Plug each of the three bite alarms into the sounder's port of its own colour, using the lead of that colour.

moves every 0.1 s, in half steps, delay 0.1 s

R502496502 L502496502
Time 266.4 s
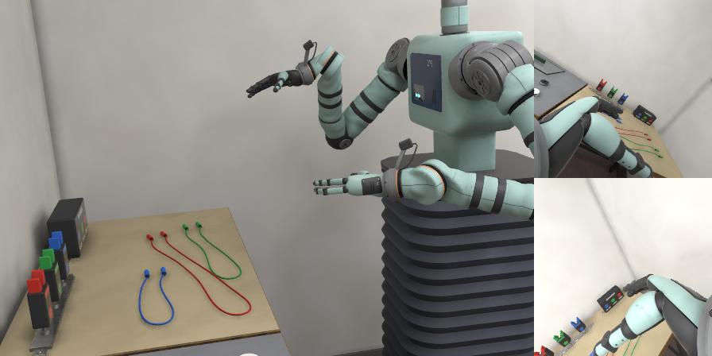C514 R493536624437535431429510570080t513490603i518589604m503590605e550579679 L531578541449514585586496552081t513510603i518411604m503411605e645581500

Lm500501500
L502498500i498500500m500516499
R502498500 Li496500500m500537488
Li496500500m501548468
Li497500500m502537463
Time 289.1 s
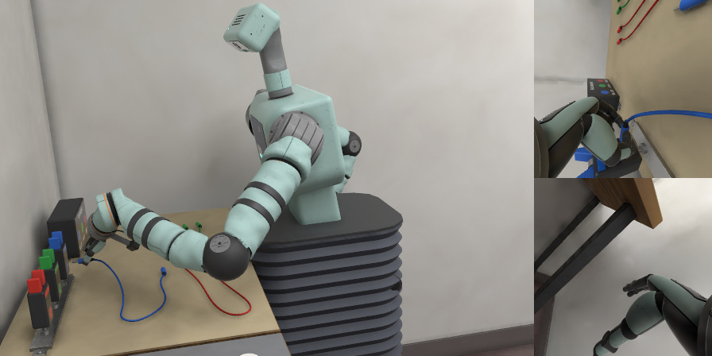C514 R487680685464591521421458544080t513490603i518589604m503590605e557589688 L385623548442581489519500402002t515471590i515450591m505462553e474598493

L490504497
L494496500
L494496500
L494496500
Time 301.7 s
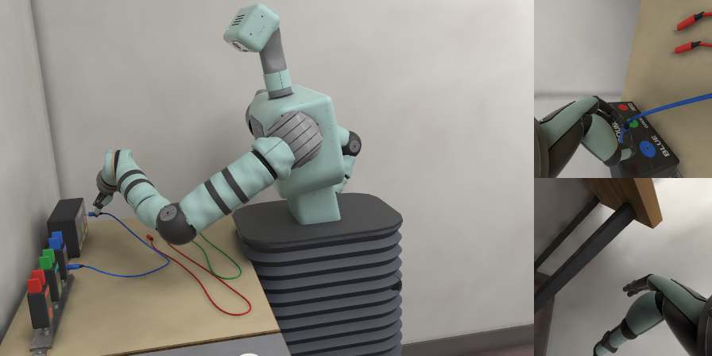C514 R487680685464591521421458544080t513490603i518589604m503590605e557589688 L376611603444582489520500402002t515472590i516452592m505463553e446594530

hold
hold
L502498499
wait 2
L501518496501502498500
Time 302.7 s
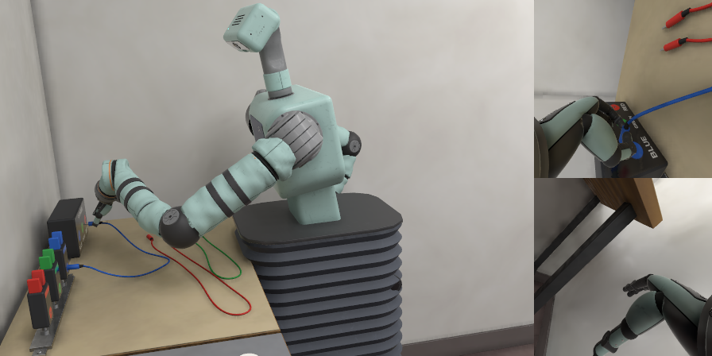C514 R487680685464591521421458544080t513490603i518589604m503590605e557589688 L376619602447584491517500402002t515472590i515452592m505463553e448596529

L489514495501502498500
L490502497
L494496498
L495496496
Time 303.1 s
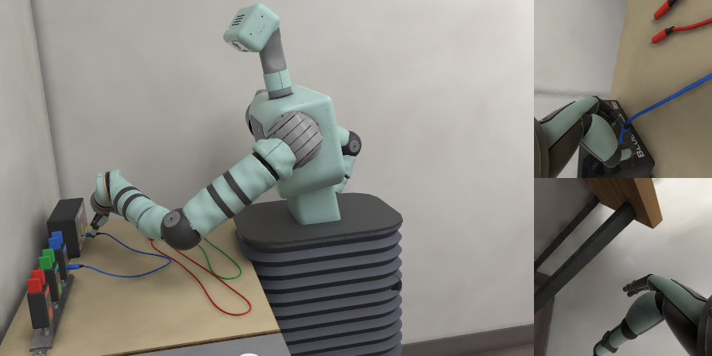C514 R487680685464591521421458544080t513490603i518589604m503590605e557589688 L373624601449585492516500401002t515472590i515452592m505463553e448597530

L495496496
L496496499
hold
hold
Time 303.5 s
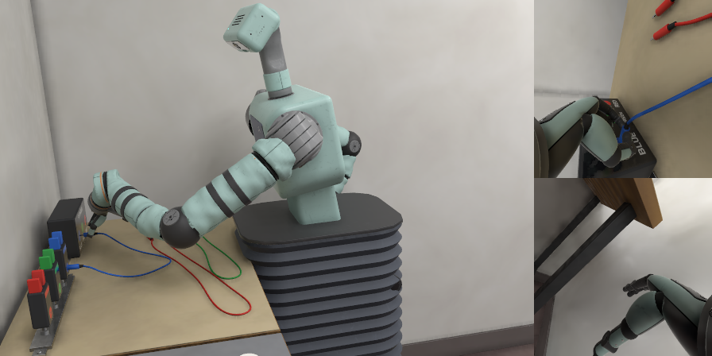C514 R487680685464591521421458544080t513490603i518589604m503590605e557589688 L372624601449585492516500401002t515472590i515452592m505463553e448596531

Lt500494498i501506497
L500498500t500491496i502509495
L498498499t500490495i502510494
L495498496
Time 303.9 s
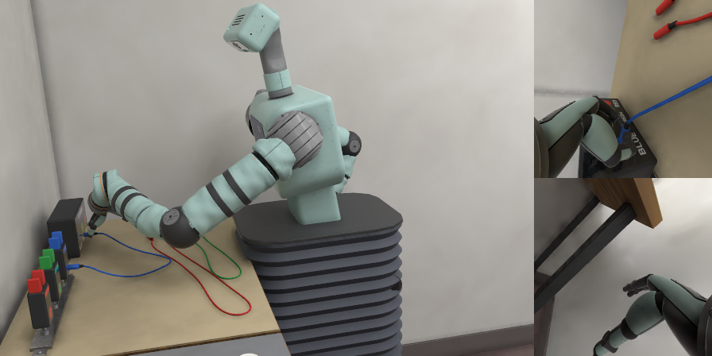C514 R487680685464591521421458544080t513490603i518589604m503590605e557589688 L372624601449585492516500401002t515472590i516452592m505463553e447596531

L493498496t501487494i502511493
L491496495t501485492i503513491
L489496495t501483491i503515490
L491498495t502481489i504517488
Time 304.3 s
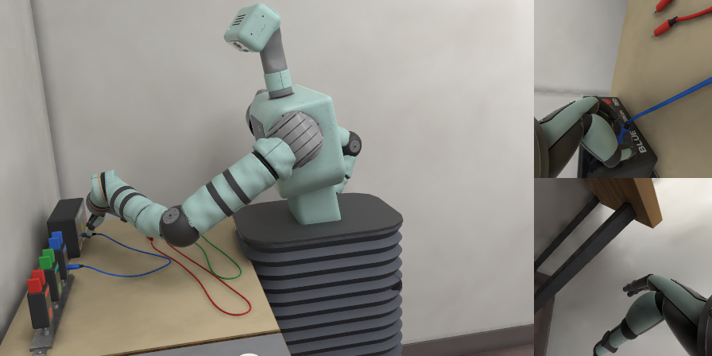C514 R487680685464591520421458544080t513490603i518589604m503590605e557589688 L371624600449585492516500401002t515472590i515452591m505463553e447596531

L490498493t502479488i504518487
L488498492t502479487i504519485
L488498492
L486498492t501479487
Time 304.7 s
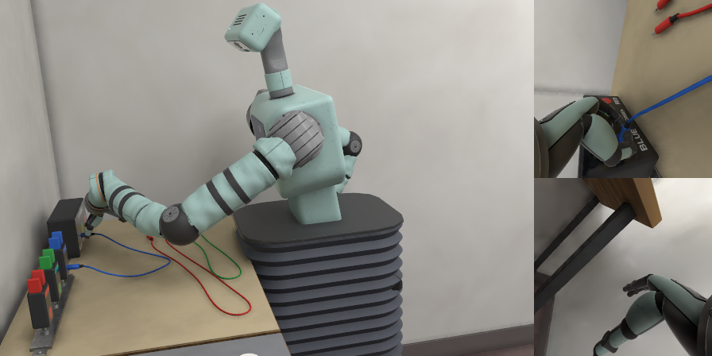C514 R487680686464591520421458544080t513490603i518589604m503590605e557589688 L370624600449585492515500401002t516472590i516452591m505463553e447595532

hold
L490498493
L490498493
L492498493
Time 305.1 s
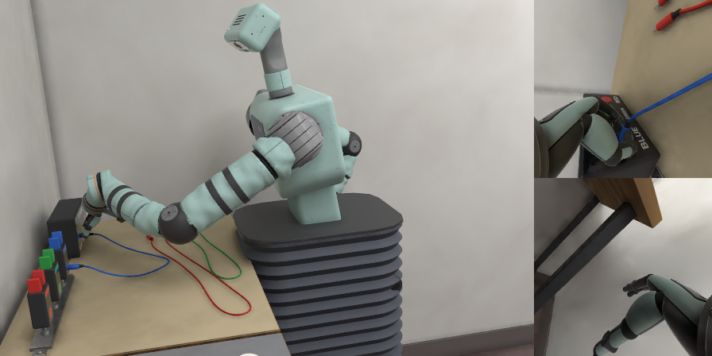C514 R487680686464591520421458544080t513490603i518589604m503590605e557589688 L369624600449585492515500401002t517471590i516452591m505463553e446595532

L497498495
L501498496
L503498497
hold
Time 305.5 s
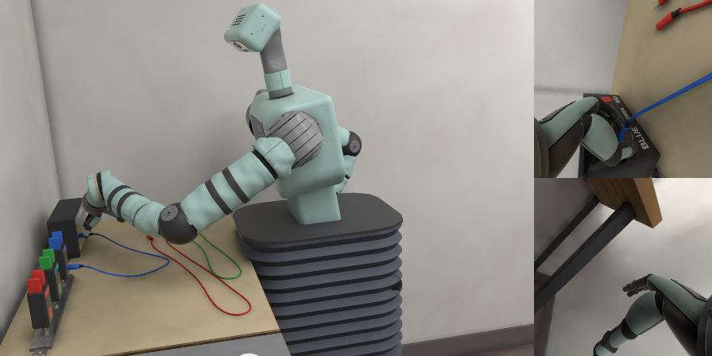C514 R487680686464591520421458544080t513490603i518589604m503590605e557589688 L369624600448585492516500401001t517471591i516452591m505463553e446595532

hold
Lt500484491i503515490
Lt500494497i501506497
Lt500501500i500499500
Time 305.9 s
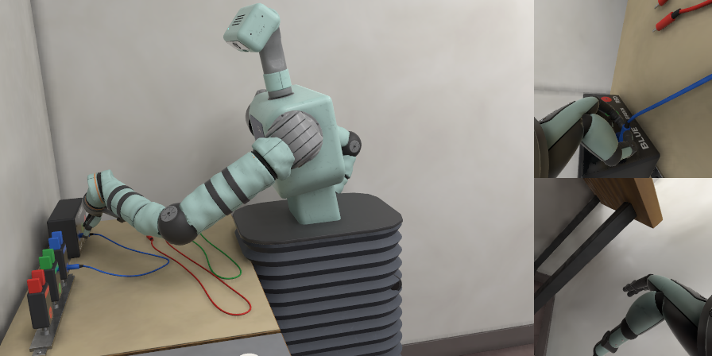C514 R487680686464591520421458544080t513490603i518589604m503590605e557589688 L369624600449585492516500401002t517471591i516452591m505463553e446595532

Lt500502500
Lt500503500i500498500
Lt500503500i500498500
Lt499506501i499494500m500500501
